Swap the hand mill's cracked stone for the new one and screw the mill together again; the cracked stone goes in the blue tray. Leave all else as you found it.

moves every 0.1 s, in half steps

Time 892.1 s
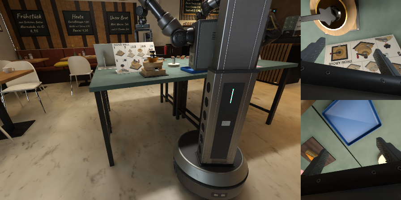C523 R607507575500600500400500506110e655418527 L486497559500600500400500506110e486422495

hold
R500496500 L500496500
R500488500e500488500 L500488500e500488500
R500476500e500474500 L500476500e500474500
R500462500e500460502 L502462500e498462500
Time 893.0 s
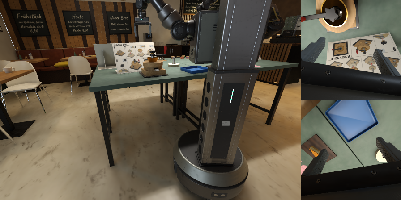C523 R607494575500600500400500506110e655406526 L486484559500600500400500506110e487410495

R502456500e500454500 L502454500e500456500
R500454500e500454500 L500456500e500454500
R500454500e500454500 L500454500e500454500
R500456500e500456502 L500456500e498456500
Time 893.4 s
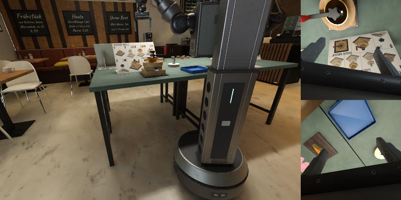C523 R607485575500600500400500506110e655397526 L486475559500600500400500506110e487401495

R500456500e500456500 L500456500e498456500
R500456500e500456500 L500456500e500456500
R500454500e500454500 L500454500e500454500
R500454498e500454500 L500452500e500454500
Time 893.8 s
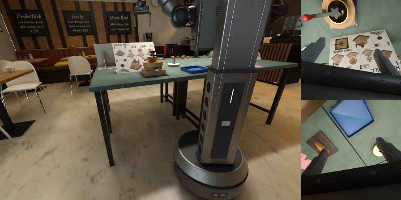C523 R607476575500600500400500506110e655388526 L486467559500600500400500506110e487392495

R500454498e500454500 L502454498e500454500
R500456500e500454500 L502456498e500456500
R500456500e500456500 L500456500e500456500
R500458500e500456502 L500458500e498456500
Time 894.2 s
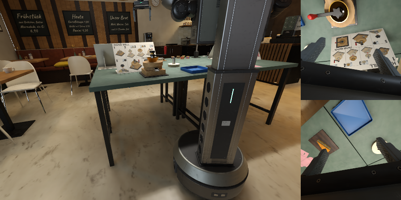C523 R607467575500600500400500506110e655379526 L487458559500600500400500506110e487383495

R500464500e500458504 L500464500e494460502
R502476500e500468506 L500476500e492470501
L500488500
hold
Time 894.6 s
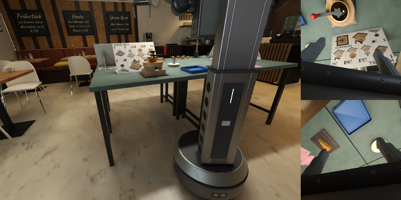C523 R607462575500600500400500506110e655373527 L486453559500600500400500506110e486377495

hold
hold
hold
hold
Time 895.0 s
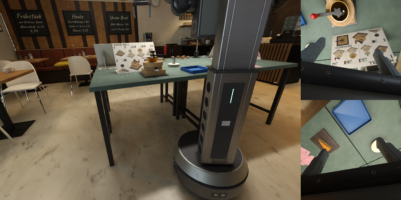C523 R607462575500600500400500506110e655373527 L486453559500600500400500506110e486378495

hold
L498500498
L494502494500502498500
L491502489502504496500
L487504485502506494500
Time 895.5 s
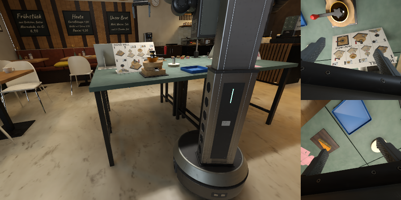C523 R607462575500600500400500506110e655373527 L486453558501600500400501507110e485378494

L483506481505508492500
L480510476505510492500
L478514472507512491500
L480516470507514489500
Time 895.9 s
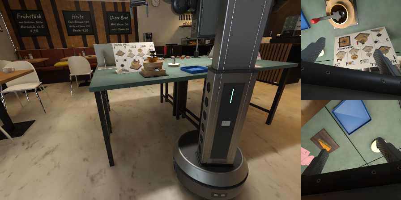C523 R607462575500600500400500506110e655373527 L482455554507600504401506513110e479382487

L480522468507516487500
L482528469509520485500
L486534469509524483500
L492538471512526481500
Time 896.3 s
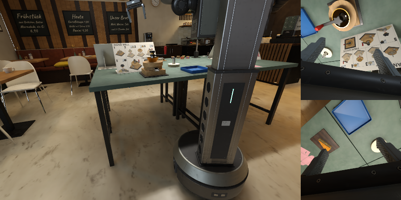C523 R607462575500600500400500506110e655373527 L479460548518598508405515527110e472391478

L498544474514530481500
L508548479516534481500e455576464
L515552483518538479500e454584472
L525554490520542479500e457588483
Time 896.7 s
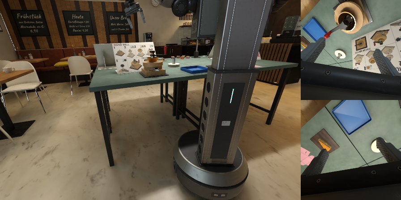C523 R607462575500600500400500506110e655373527 L479469543534593513416523550110e463406471

L534556497522546480500e461590491
L546554504526550480500e465592505
L557550511528554480500e469592516
L567546517531558482500e472594526
